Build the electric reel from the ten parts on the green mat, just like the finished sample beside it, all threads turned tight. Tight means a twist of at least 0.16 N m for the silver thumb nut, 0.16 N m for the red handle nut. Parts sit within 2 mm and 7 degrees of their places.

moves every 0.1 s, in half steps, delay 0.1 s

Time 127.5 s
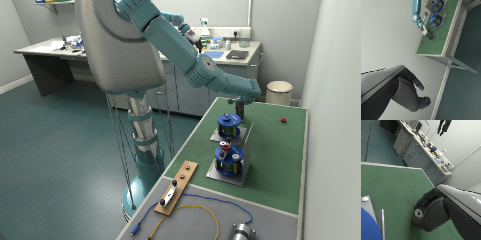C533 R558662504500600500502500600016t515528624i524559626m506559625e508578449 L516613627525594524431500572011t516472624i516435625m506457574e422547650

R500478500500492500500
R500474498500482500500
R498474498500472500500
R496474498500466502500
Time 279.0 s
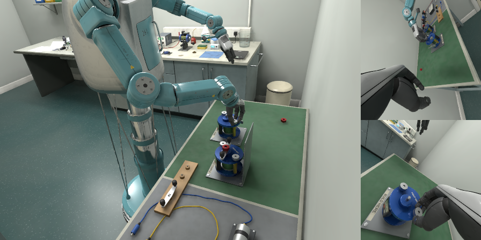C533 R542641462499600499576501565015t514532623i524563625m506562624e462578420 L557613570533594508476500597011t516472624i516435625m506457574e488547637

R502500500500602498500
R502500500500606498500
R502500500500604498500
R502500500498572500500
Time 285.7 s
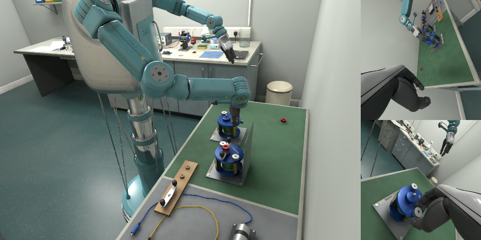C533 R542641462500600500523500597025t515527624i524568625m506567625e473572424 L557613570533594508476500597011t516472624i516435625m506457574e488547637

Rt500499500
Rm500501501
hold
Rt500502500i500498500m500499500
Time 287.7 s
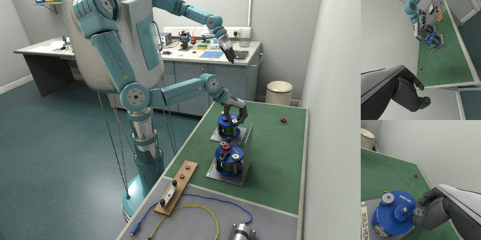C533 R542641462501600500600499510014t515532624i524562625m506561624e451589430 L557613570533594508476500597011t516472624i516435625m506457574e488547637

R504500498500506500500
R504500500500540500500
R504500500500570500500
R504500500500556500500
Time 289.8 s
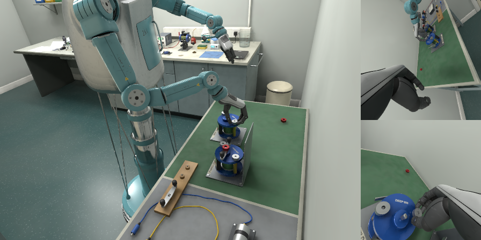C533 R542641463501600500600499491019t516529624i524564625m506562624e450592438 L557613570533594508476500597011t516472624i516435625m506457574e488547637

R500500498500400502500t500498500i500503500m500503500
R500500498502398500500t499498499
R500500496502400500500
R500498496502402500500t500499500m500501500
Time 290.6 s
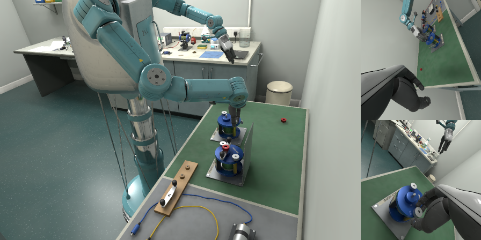C533 R542641462500600500526500596026t515526624i524567625m506567625e471574424 L557613570533594508476500597011t516472624i516435625m506457574e488547637

hold
hold
Rt500501500i500498500m500498500
R500502500498502500500t500507500i500492500m500492500
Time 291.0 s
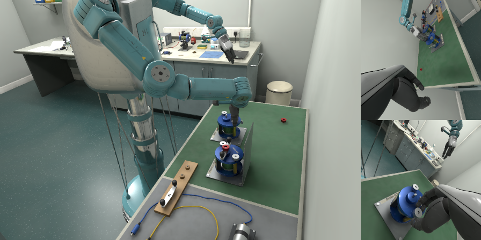C533 R542641462500600501521499598026t515526624i524567625m507568625e474573426 L557613570533594508476500597011t516472624i516435625m506457574e488547637

Rt500508500i500492500m500492500
R500502500500506500500t500506499i499497499m500497499
R500502498500512500500t501513496i498495497m499496497
R500502498500520500500t502521492i498491496m499492495
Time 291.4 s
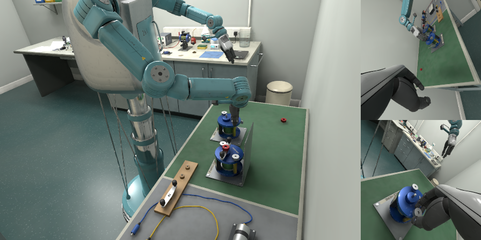C533 R542641462500600500524500597017t515530624i524563625m507563625e473573426 L557613570533594508476500597011t516472624i516435625m506457574e488547637

R500500500500544500500i498490497
R500500500500568500500t503521492i498487496m500490496
R500500500500580500500
R500500500500578498500
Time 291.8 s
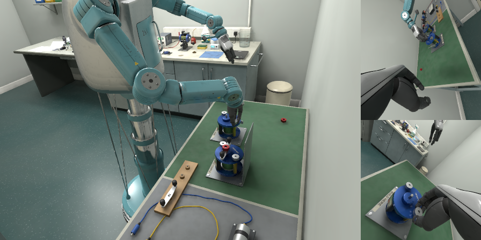C533 R542641462500600499558501582015t515533623i524563625m506562624e466576421 L557613570533594508476500597011t516472624i516435625m506457574e488547637

R502498500502550498500
hold
hold
Rt505524491i498487496m499490496
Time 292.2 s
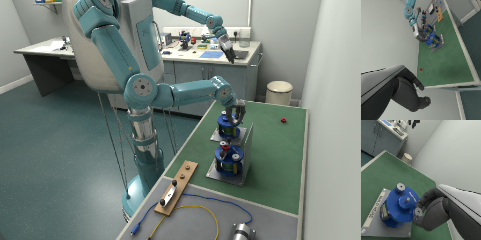C533 R542641462500600500579500561015t514532623i524562625m507561624e459579419 L557613570533594508476500597011t516472624i516435625m506457574e488547637

R502500500500504500500
R502500500500526500500e485516512
R502500500500550500500
R502500500500562500500
R502500500500560500500
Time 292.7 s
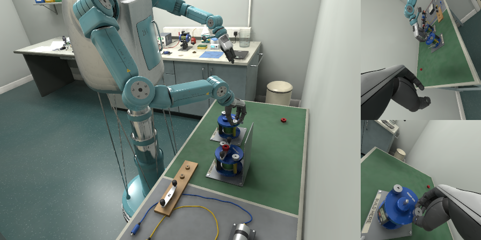C533 R542641462500600500589500546014t514532624i524562625m506561624e456582421 L557613570533594508476500597011t516472624i516435625m506457574e488547637

R502500500500538500500
hold
hold
Rt508524490
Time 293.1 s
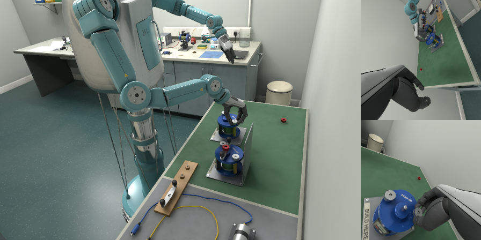C533 R542641462501600500598499520014t513532623i524561625m506561624e452587426 L557613570533594508476500597011t516472624i516435625m506457574e488547637

R502500498498506500500
R502500500500526502500
R502500500500548502500
R502500500500560500500
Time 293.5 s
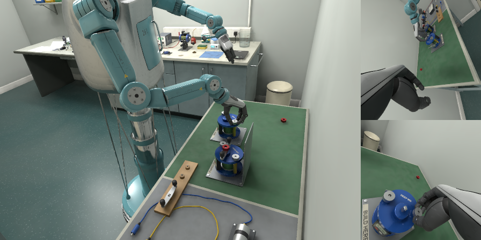C533 R542641462500600500599500512014t514532623i525562625m506560624e452588428 L557613570533594508476500597011t516472624i516435625m506457574e488547637

R502500500500560500500
R504500498498540500500
hold
R502500498t509525490m500492496
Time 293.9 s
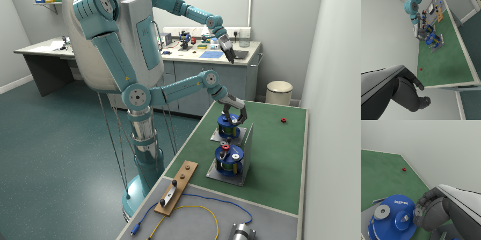C533 R542641463501600500597499475014t513532623i524561625m506560624e450592439 L557613570533594508476500597011t516472624i516435625m506457574e488547637

hold
R500500500500500500500
hold
hold
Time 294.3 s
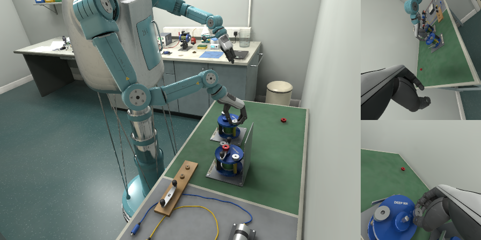C533 R542641463501600500597499474014t513532623i525561625m506561624e450593440 L557613570533594508476500597011t516472624i516435625m506457574e488547637

hold
R500500500500500500500
Rt510525490i497488495
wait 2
Rt510524491m499491497
R502500498500500502500t505512497i498494498m500496499
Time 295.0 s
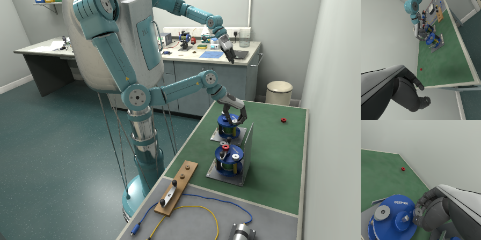C533 R542641463501600500597499475014t514532623i525561625m506561624e450593439 L557613570533594508476500597011t516472624i516435625m506457574e488547637

R504500498500498502500t499500500i500500501m501500500
R504500498500496502500t499499500i500501500m500501500
R502500498500492500500t500500499i500502500m500502500
R500500500500486500500t500500499i500503499m500503499
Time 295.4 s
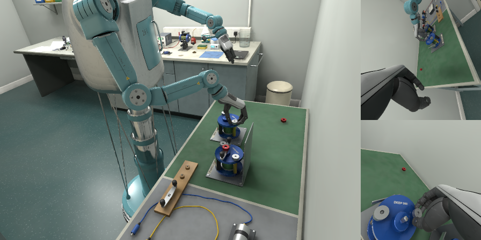C533 R542641462500600500597500477018t513529624i525562625m506562625e451592439 L557613570533594508476500597011t516472624i516435625m506457574e488547637

R500500500500474500500t500499500i500504500m500504500
R500500500500448500500t500499500
R500502500500424500500m500501500
R500502498500412502500
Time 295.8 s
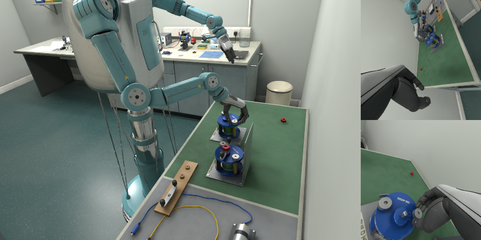C533 R542641463501600500600499506024t513527624i524566625m506566624e451590433 L557613570533594508476500597011t516472624i516435625m506457574e488547637

R500500498500408502500t501499500m500501500
R498500498502408502500i500501500
R500500498502414500500
R500500500502440500500
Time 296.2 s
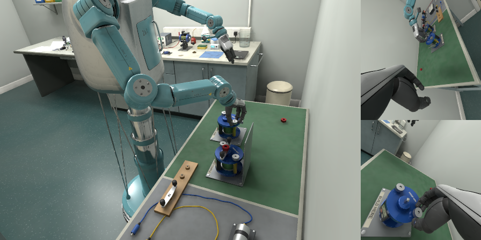C533 R542641462500600499575501566025t514527623i524567625m506566624e459579420 L557613570533594508476500597011t516472624i516435625m506457574e488547637

R500498502502472500500t501499501m500501501
R500500502500490500500
R500500500500498500500
Ri499500500
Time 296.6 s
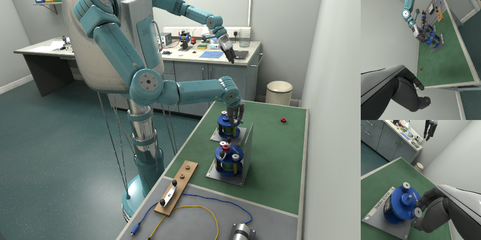C533 R542641462501600500560500580027t514526624i524567625m506568625e464576419 L557613570533594508476500597011t516472624i516435625m506457574e488547637

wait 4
R498500500
hold
hold
hold
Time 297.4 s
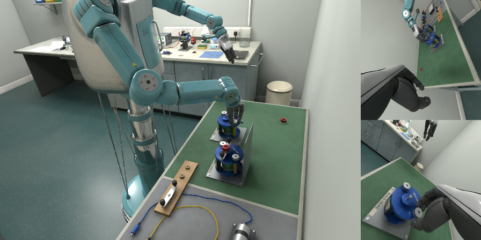C533 R542641462500600500561500580027t515526624i524567625m506568625e464576419 L557613570533594508476500597011t516472624i516435625m506457574e488547637

R500500502t501506500i500496500m500495500
R498500502
R498500502i500496500m500495500
Rt500499500i500496500
Rt500499500i500498500m500500499
Rt501516495i499494498m500493497
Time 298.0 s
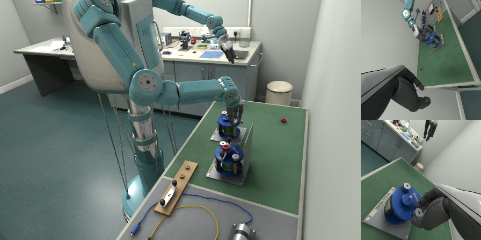C533 R542641463500600500561500580019t515529625i524563625m506563626e464576419 L557613570533594508476500597011t516472624i516435625m506457574e488547637

R498500498500508500500t503531488i498487495m499486494
R500500498500516500500t504532486i498485494m499484493
R500498496500526500500t503527489i498487495m499486494
R500498496500536500500
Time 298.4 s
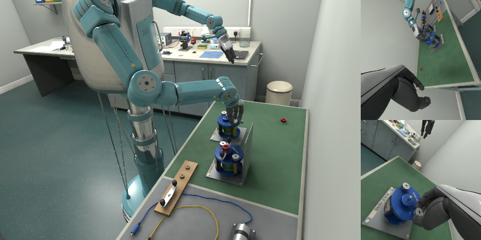C533 R542641462500600500567500575014t514533624i524562625m506563625e463577419 L557613570533594508476500597011t516472624i516435625m506457574e488547637

R500500496500546500500t504526489
R500500496500550500500t506530486i497485494m500483492
R501498494500534500500t508533484i496484494m499481491
Rt510536481i496482492m499479489
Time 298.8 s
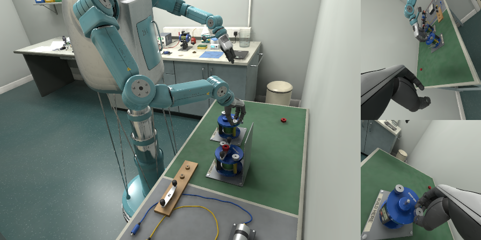C533 R541641463500600500586500551013t511534623i525561625m507564625e458580419 L557613570533594508476500597011t516472624i516435625m506457574e488547637

Rm499478489
Rt510535482
R500498496498504500500
R498500498498528500500
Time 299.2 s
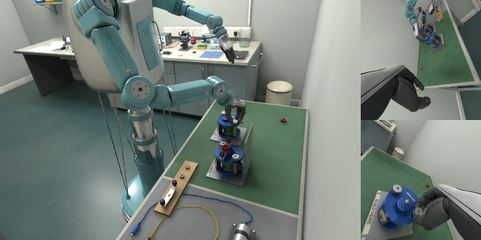C533 R542641462500600500588500548014t513534624i525562625m510563625e457581419 L558613570533594508476500597011t516472624i516435625m506457574e488547637

R498500498500548500500
R498498498500538500500t510537481
hold
hold
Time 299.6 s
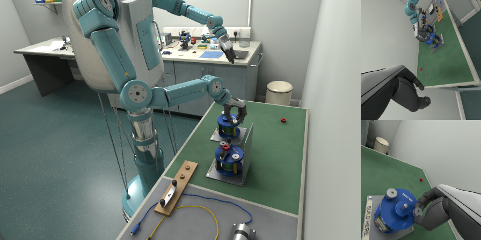C533 R542641462501600500597499526013t511534623i525562625m511563625e454585423 L557613570533594508476500597011t516472624i516435625m506457574e488547637

Rt514536481m494478488
Rt511528488i496486495m495482491
Rt504510497i499495499m497494498
Rt499500500i500501500m500501500
Rt500499500m501501500
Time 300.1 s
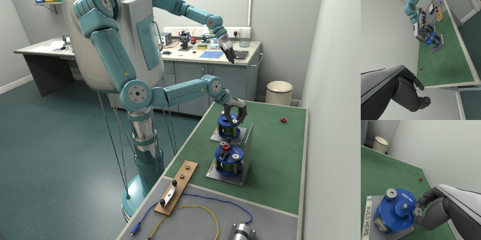C533 R542641462501600500597499526015t511533623i525563625m510564625e453585424 L557613570533594508476500597011t516472624i516435625m506457574e488547637

Rt500498500i500501500m501501500
Ri500501499m500501499
Rt501494500i500504500m500504499
Rt503494500i499506500m498504499
Ri498505500m497502500
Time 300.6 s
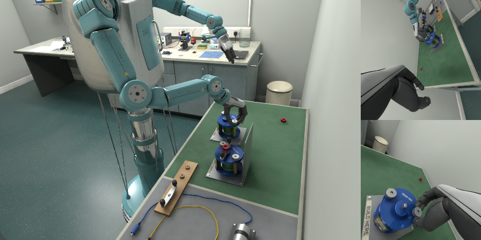C533 R542641462500600500597500526021t511530624i526566625m511567625e453585424 L557613570533594508476500597011t516472624i516435625m506457574e488547637

Rt503498500i499501500m497500500
Rt502500501i499498501m498499501
hold
Ri500498500m499499500
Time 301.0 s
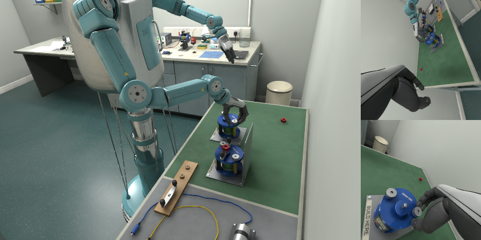C533 R542641462500600500597500526029t514526624i524570625m508569625e453585424 L557613570533594508476500597011t516472624i516435625m506457574e488547637

hold
hold
R500500502500484500500
R502500502500468500500
R502502500500452500500
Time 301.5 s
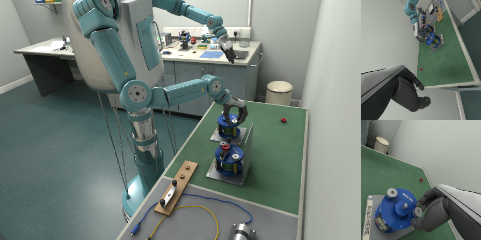C533 R541641462500600500595500530027t515526625i524568625m507568625e454584423 L557613570533594508476500597011t516472624i516435625m506457574e488547637

R500500498500440500500
R500500498500434500500
R502500500500438500500
R502498502500456500500
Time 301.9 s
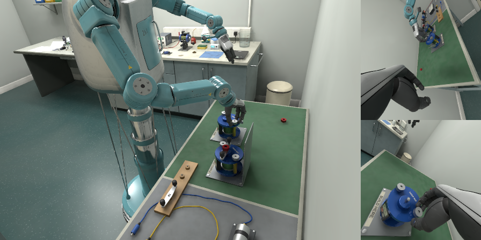C533 R542641462500600500576500565027t515526625i524568625m507568625e460577418 L557613570533594508476500597011t516472624i516435625m506457574e488547637

R502498504500478500500
R500500502500492500500
hold
hold
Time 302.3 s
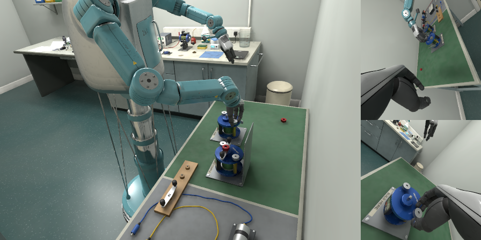C533 R542641463501600500560500580027t515526625i524568625m507568625e464575418 L557613570533594508476500597011t516472624i516435625m506457574e488547637

Rt500503500i500498500m500498500
R498500500t500505500i500495500m500495500
R498500502t500505500
Rt500505500i500495500m500495500
Rt500500499i500495500m499500500
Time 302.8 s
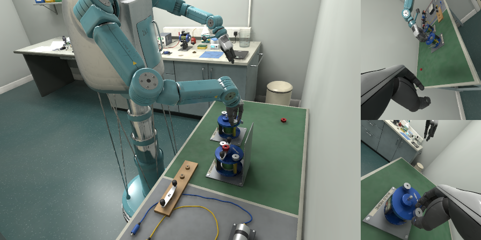C533 R542641463501600500560500580019t515530625i524564625m507564625e464575418 L557613570533594508476500597011t516472624i516435625m506457574e488547637

R500500500500502502500t500502500i500499500m500499500
R500500498500508502500t502517495i498493498m500492497
R500500496500516500500t504530489i497488495m500486494
R498500496500526498500t504530487i497486494m499486493
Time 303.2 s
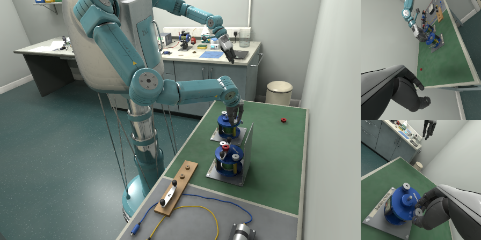C533 R542641463500600500564500577016t515532624i524562626m507563625e464575418 L557613570533594508476500597011t516472624i516435625m506457574e488547637

R498500496500536500500t504529487i498485494m499485493
R500500496500546500500t505532486i497483494m499482492
R501500494500550500500t507535483i497481492m499480490
R500500496500534500500t509538480i496480491m498478489
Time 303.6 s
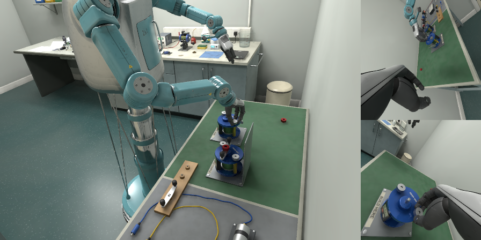C533 R541641462500600500582500557014t511534624i525561625m508564625e460578417 L557613570533594508476500597011t516472624i516435625m506457574e488547637

Ri495481492
Rt511538480m495477488
Rt512538480
R503498494498504500500
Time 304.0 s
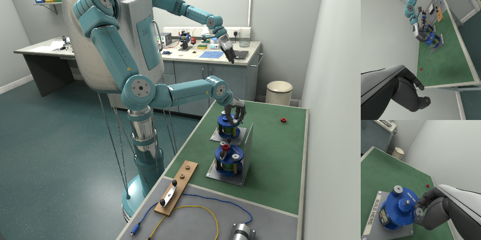C533 R541641463500600500588500548011t510535623i524561625m502561624e457580419 L557613570533594508476500597011t516472624i516435625m506457574e488547637

R505498494498528500500t513537480i496478490m505486493
R504498496500548500500
R502498498500538498500i493477490m505488494
Rt512534481i490477490m503488494
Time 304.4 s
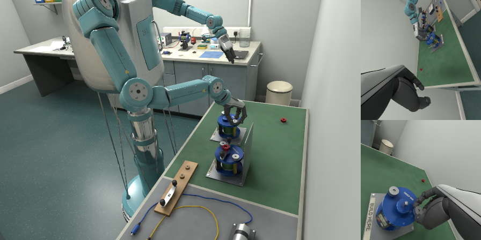C533 R541641462500600500596500529006t511538623i530561625m503557623e455582421 L557613570533594508476500597011t516472624i516435625m506457574e488547637

R504498500498504500500t508534481i492479492m502486493
Ri501473489m500490495
Rt507530484i502477491m499492497
R498498504500500500500
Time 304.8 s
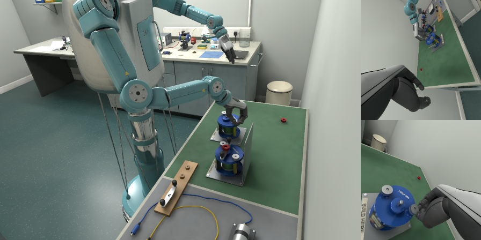C533 R543641459501600499597499524000t513545620i518559624m506551620e454583422 L558613570533594508476500597011t516472624i516435625m506457574e488547637

Rm499490495
Rt504519489i500480492m500490495
Ri499479491
hold
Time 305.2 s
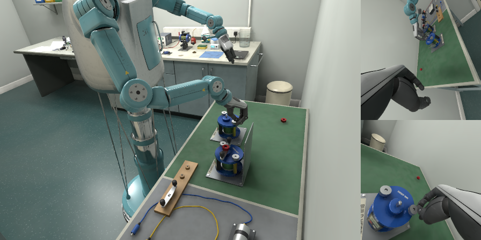C533 R543641459502600498597499524000t516556617i521559625m504543617e454583422 L557613570533594508476500597011t516472624i516435625m506457574e488547637

Rt504517489i497477490m501498500
Rt504512492
Rt503510492i495479491m500497499
Rt501510492i496480492m500499499
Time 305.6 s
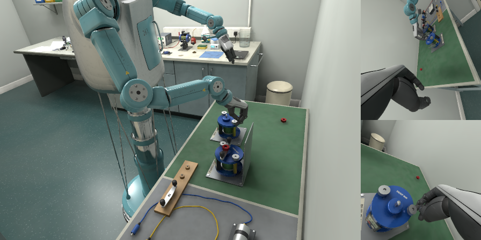C533 R544641458502600498597499523000t518562614i524558625m505541617e454583422 L558613570533594508476500597011t516472624i516435625m506457574e488547637

Rt499497500i498488497m500508503
Rt498475507i499503500m500521507
Rt497464510i499512501m500525508
Rt497465509i501514501m500522506
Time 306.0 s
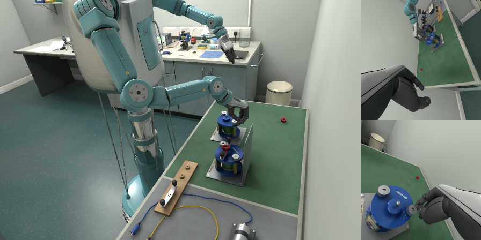C533 R543641459502600498597499523000t517554615i525560626m505551620e454583422 L558613570533594508476500597011t516472624i516435625m506457574e488547637

Rt498471507i500509500m501513503
Rt501481504i499502500m501505501
Rt501495501
Rt501502500i499498499
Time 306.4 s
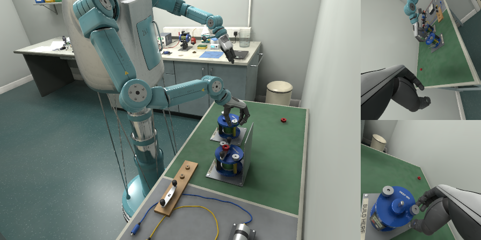C533 R542641460501600499597499524034t514521624i525570627m506569625e454583422 L557613570533594508476500597011t516472624i516435625m506457574e488547637

Rm500499500
Rt500503500
Rt500502501m501499500
hold
R500500504500494500500
R497500512502478502500
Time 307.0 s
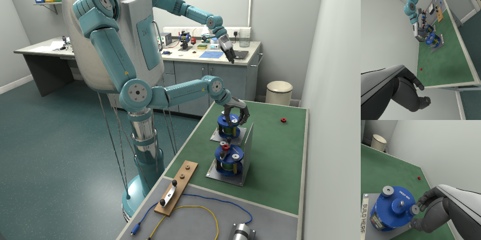C533 R542641460501600499597499524028t515525624i524568626m507568625e454583422 L557613570533594508476500597011t516472624i516435625m506457574e488547637

R496502516502464502500
R499502510502448502500
R500500504500438500500
R500500498500434500500
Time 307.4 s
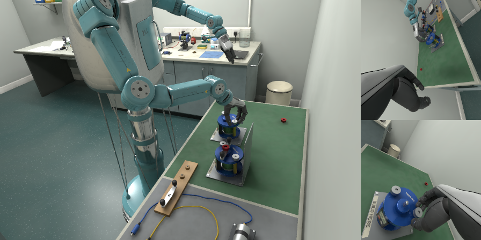C533 R542641462500600500588500548028t515525625i524568626m507568625e458580419 L557613570533594508476500597011t516472624i516435625m506457574e488547637

R502500500500442500500
R502500502500462500500i499499500
R500500504502480500500
R500498502
